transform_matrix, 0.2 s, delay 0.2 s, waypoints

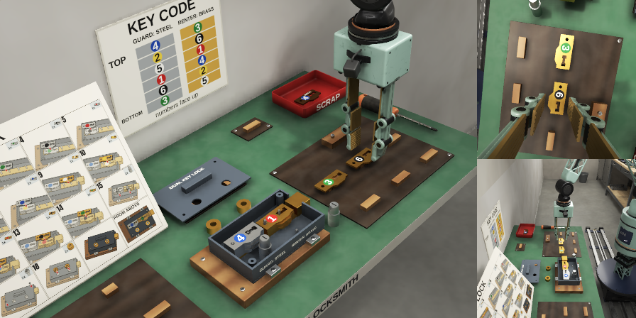R 682 -119 55, 0 0 -100, 86 -52 0, 48. Base. Camera 619 887 750, 26 -77 -59, -96 -26 -8
matrix: 0.517 0.856 0.002 0.682 0.856 -0.517 -0.001 -0.119 0.000 0.002 -1.000 0.055; gripper: 0.048
base: 0.000 0.000 0.000

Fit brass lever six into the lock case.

matrix: 0.508 0.862 0.005 0.682 0.862 -0.508 -0.003 -0.119 0.000 0.006 -1.000 0.041
